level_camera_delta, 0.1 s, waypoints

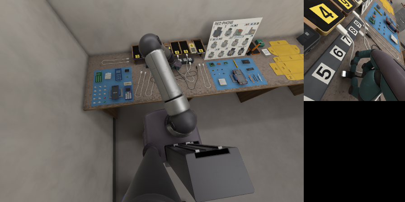R 218 781 628, 0 100 0, 99 0 16, 3, tips 15 34 107, 26 57 109, 6 45 63, -10 43 56, -22 42 51. Base. Camera 793, 0 93 36, 100 0 0

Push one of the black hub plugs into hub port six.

R486508492500497500497t504513493i494488492m500500500r500500500l500500500 B500500500
